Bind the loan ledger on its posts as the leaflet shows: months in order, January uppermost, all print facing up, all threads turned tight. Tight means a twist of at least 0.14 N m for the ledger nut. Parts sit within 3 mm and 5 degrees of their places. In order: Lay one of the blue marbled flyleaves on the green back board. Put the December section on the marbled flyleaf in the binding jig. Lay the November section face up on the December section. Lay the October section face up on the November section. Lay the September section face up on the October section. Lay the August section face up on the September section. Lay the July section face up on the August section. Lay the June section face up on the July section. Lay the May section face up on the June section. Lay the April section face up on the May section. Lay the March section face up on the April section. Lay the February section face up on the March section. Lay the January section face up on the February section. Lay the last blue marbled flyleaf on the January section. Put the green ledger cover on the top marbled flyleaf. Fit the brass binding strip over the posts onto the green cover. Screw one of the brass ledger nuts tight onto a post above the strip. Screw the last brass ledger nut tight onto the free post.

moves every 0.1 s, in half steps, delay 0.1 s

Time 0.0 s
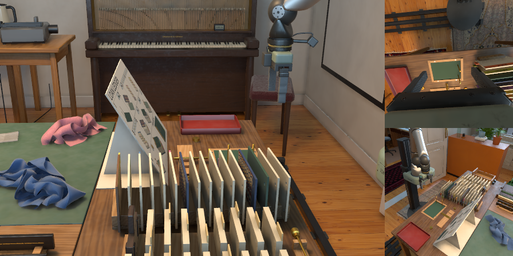C521 R559586550500600500507500400110e627480514

hold
B500498500
B500491500
B500482500
B500473500
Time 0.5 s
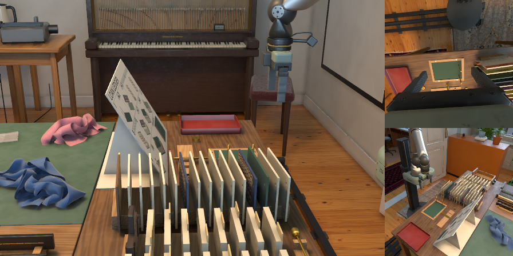C521 R559586554500600500507500400110e626480518

B500465500
B500457500
B500451500
B500446500
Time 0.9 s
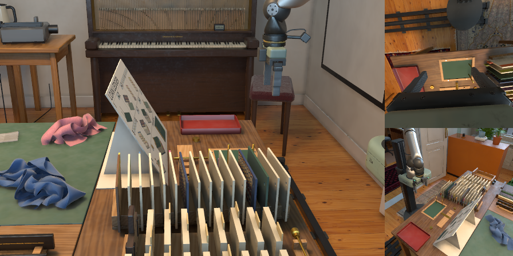C521 R557586572500600500507500400110e625480536

B499441500
B499437500
B500434500
B500433500
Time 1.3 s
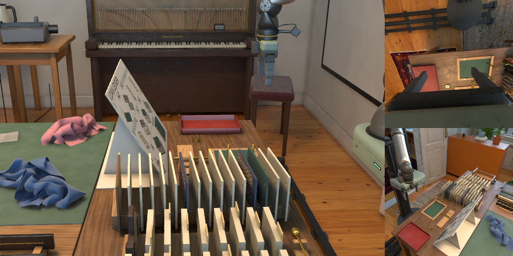C521 R556586600500600500507500400110e624480564

B500432500
B500433500
B500435500
B500438500
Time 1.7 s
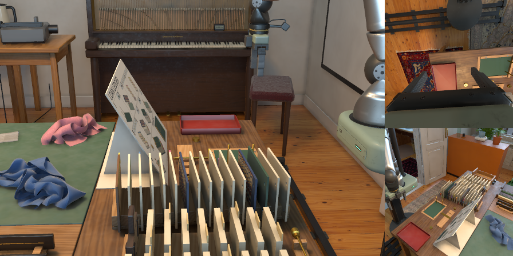C521 R554586630500600500507500400110e621480594

B500443500
B500448500
B500454500
B499461500
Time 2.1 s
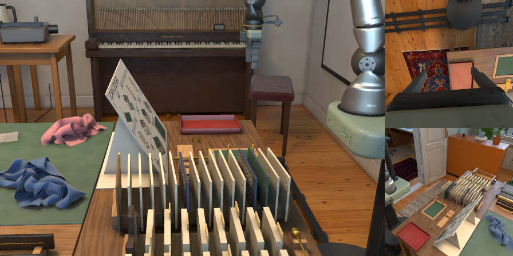C521 R552586654500600500507500400110e620480618

B499469500
B501477500
B501485500
hold
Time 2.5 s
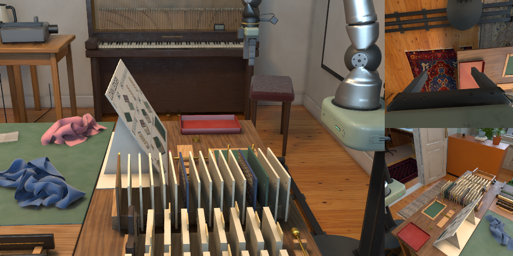C521 R551587665500600500507500400110e619480627

hold
hold
hold
hold
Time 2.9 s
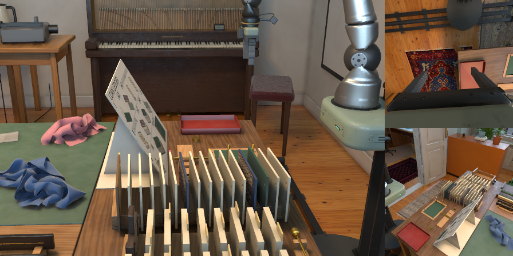C521 R552586665500600500507500400110e619480629

hold
R499502494497504496460
R500502486495508493460
R498504476490514489460
R499506466487520484460
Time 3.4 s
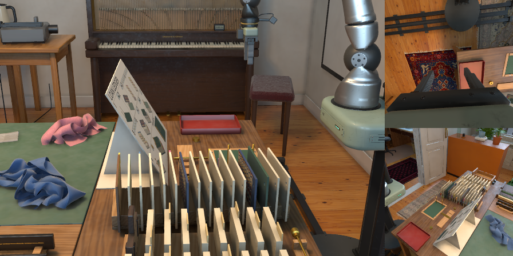C521 R551587664503600498504498400070e618480629

R498506460485524480463
R497506458483524480500
R497506458483524480500
R497508454485524480500
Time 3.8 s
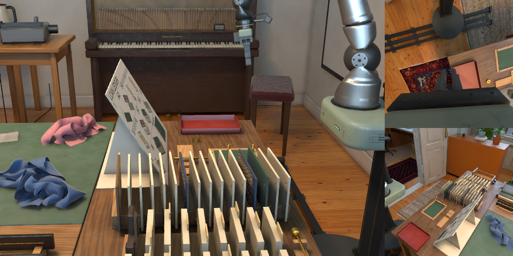C521 R551588654516597483483486402013e610483632

R496508446485524480500
R492508438485524482500
R490514423485522484500
R488516409485520484500
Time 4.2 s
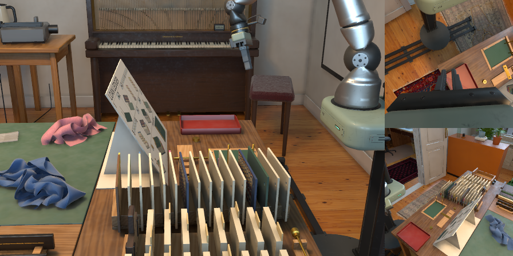C521 R550590641526591469463480410013e603485632

R486516401485520484500
R484516399487520484500
R486518397488520486500
R484518397486520486500
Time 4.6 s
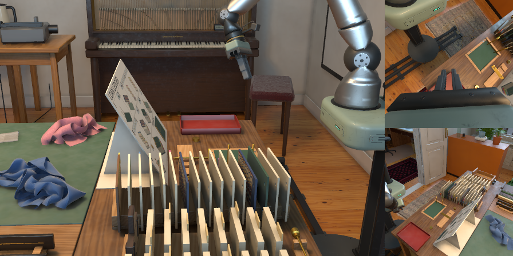C521 R546594619531584455447477419013e597488630

R484516399486520486500
R482516398488520486500
R484516397487520484500
R484516399485518484500
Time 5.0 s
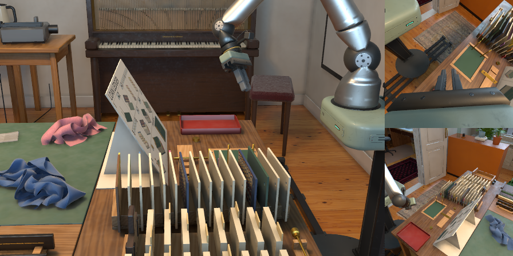C521 R543598595533575443432477430013e589492627

R482516400486520486500
R482516398488520486500
R482516398488520486500
R480516400486520486500
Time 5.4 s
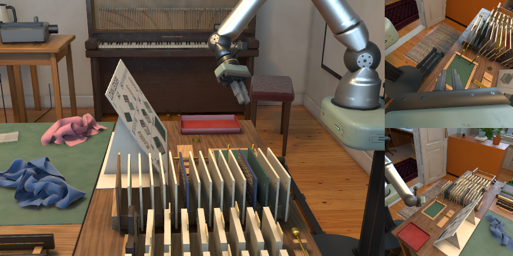C521 R540601572532565431420480444013e581498623

R480516402486522486500
R481516404486522486500
R481514406485522484500
R481514408485522484500
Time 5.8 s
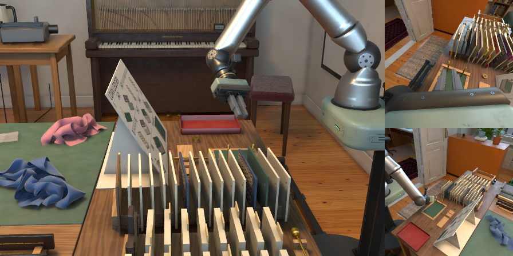C521 R536605550528553420410485459013e572505619

R479514408487522484500
R481514408487522484500
R480514412486522486500
R481512420486520488500
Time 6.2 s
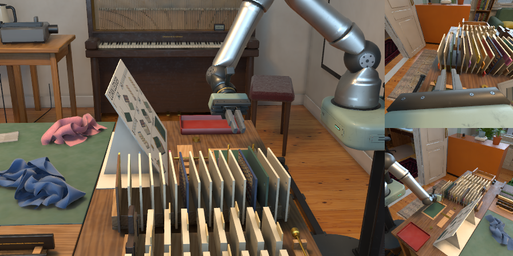C521 R532608529520541411403495475013e565514614

R484508440491516491500
R490506463495510495500
R496502485498506498500
R497500496
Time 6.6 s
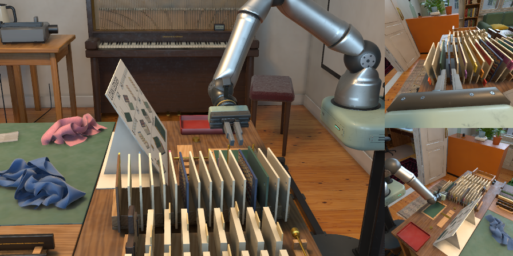C521 R529610518514535407401500485013e562519612

hold
hold
R501504492
R503510481500500498500
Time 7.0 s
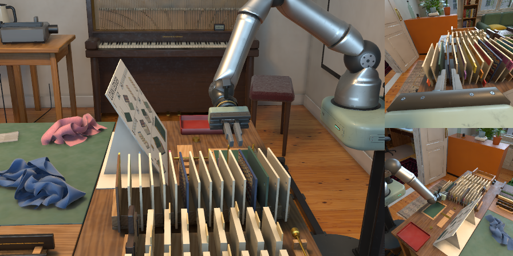C521 R529610517513535407401500486013e561519611

R506514471
R507514465
R506514463
R505514465
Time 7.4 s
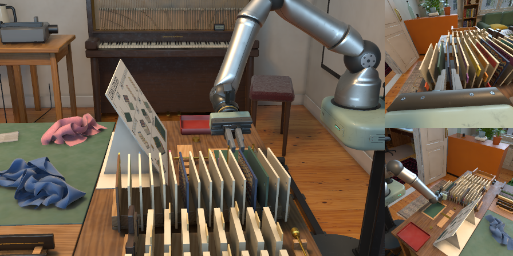C521 R530613510513534407401501486013e559523608

R504510471
R503506479
R503504491
hold
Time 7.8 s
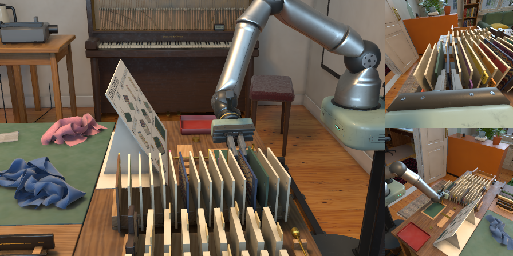C521 R531615505513534407401501486013e558525605

R500500500
R500500500498500500487
R500500500
R500500500500500500500
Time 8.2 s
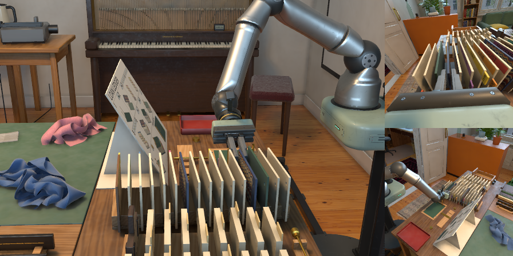C521 R531615505513534407401500486008e558525605

hold
R500498500
R500490500
R500478502
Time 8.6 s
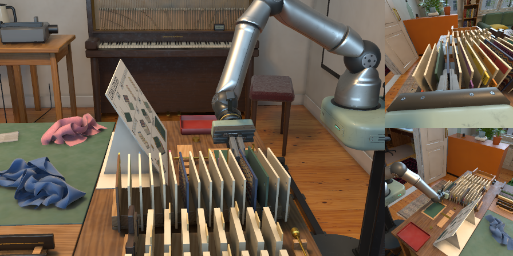C521 R531614505513534407401500486004e559524605

R499458508
R499438516
R495424531
R493420546
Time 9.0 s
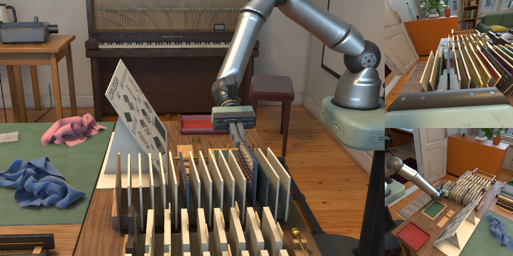C521 R531601509513534407401500486004e565515608

R493420556
R491422560500500498500
R492438562500500490500
R492460562501500482500
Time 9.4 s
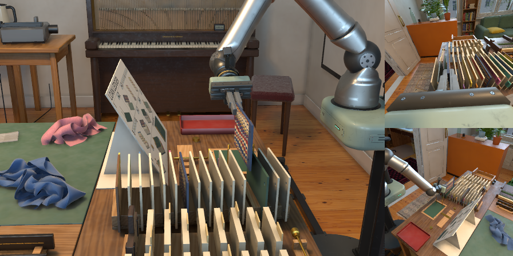C521 R529585522514534407401504487004e575503615

R490482564502500473500
R491498568503500467500
R493506568503500465500
R493506570502502463500
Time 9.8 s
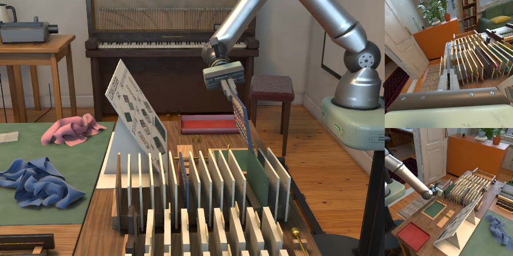C521 R527583537521532408405527487004e575503620

R491506570502502463500
R491506568502500463500
R490506566504500463500
R492508564504502463500
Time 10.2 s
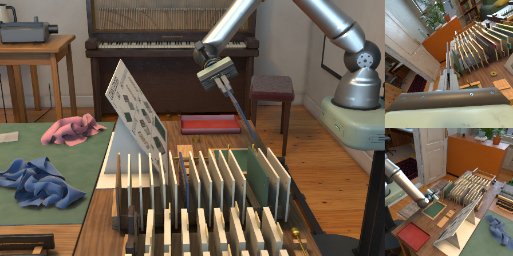C521 R525584551528528408414551489004e572506624

R494514554503502465500
R496522539503502465500
R496530525504500463500
R497536517504500463500
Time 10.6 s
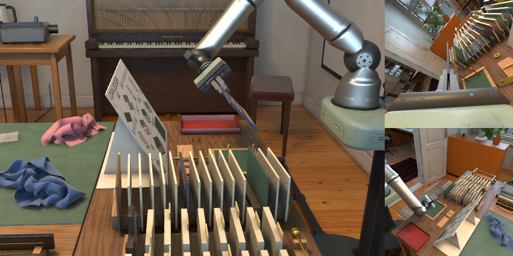C521 R524589562535521409435575492004e566513629

R498540514502502463500
R500538514502502463500
R498538512505502465500
R498540512505502465500
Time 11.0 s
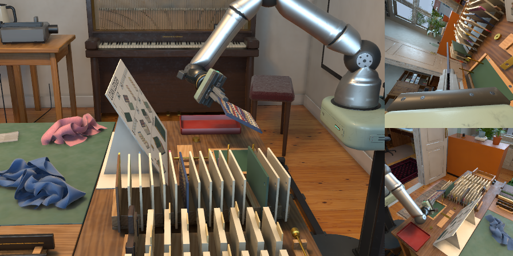C521 R523598565539513409458591496004e560523630

R498538514502502463500
R496538515502502463500
R496538513503502465500
R498538512503500467500
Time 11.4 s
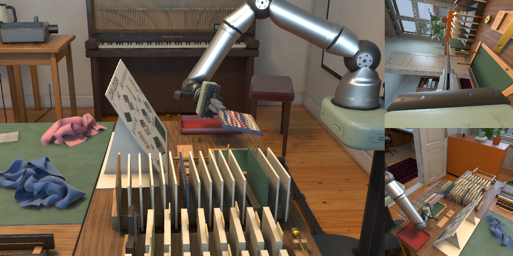C521 R523607569540504408485599498004e555533631

R498536511502500473500
R499534506501502482500
R498524502
R500516500502500498500
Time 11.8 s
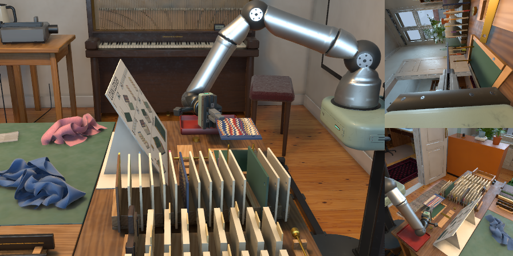C521 R522614570540500408500600500004e552541632

hold
R500502500
hold
hold
R502502500498500500500
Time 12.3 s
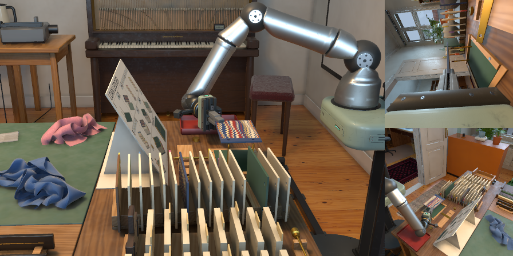C521 R522615570540500408500600500004e551541631

R502504500
R502506500502502500500
R500508500506502501500
R500512500508500501500
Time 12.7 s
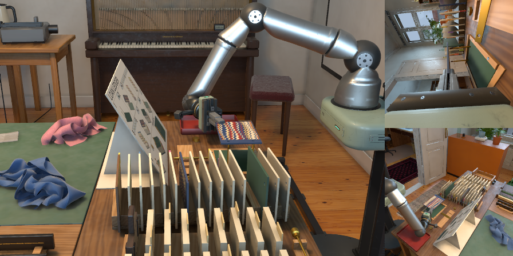C521 R523616570539501408500600501004e551541631

R500514500508498501500
R504512499508500501500
R504508499506500499500
R498506498504500499500
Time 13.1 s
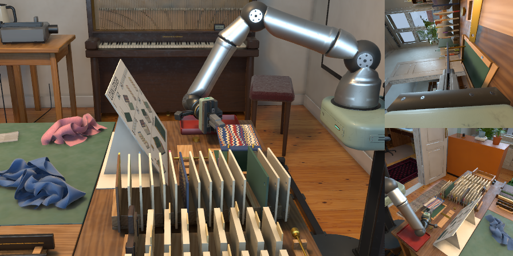C521 R523619570540507408500600508004e551540630

R491508497506500501500
R498514498510500500500
R502520498514502502500
R504522497516502501500
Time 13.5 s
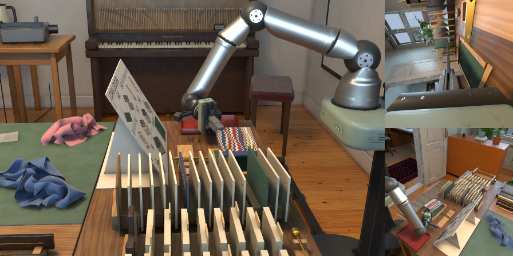C521 R523622570539515409499599515004e552539628

R502524498516500501500
R499524496516500501500
R499522496514500500500
R500512498508500501500
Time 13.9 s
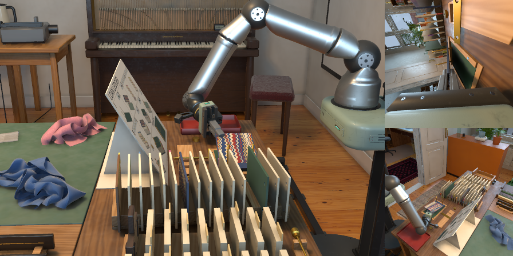C521 R523627569539525411498596526004e552538625

R500504498
R500500500502500500500
hold
hold
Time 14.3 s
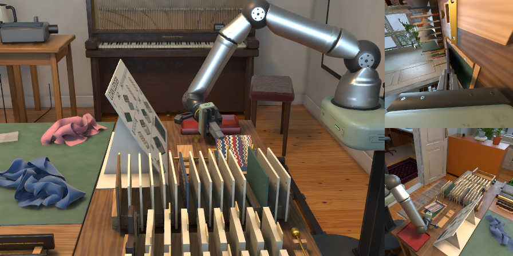C521 R523628569539528412498596529004e552537624

R500500500500500500540
R500500500500500500540
R500500500500500500540
R500500500500500500527
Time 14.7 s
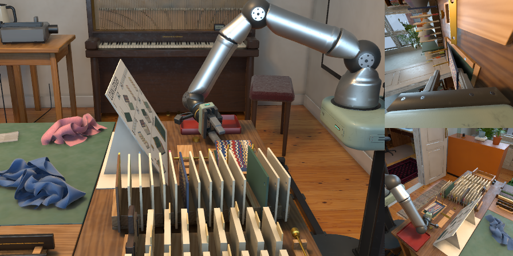C521 R523628569539528412498596529052e552537624

hold
hold
R500500502
R499500508
R499500516
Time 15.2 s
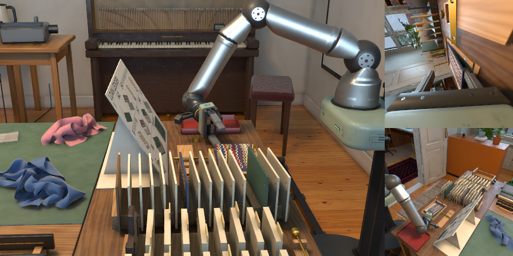C521 R523628569539528412498596529071e552537624

R497500531
R494498539498498500500
R495490535497498507500
R498482523496498515460
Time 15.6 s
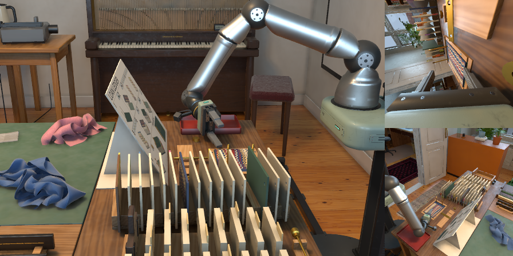C521 R522627577539528412496596528071e552538628

R499468504496496523460
R498460490493494530460
R501454482493492532474
R499454480493494532500
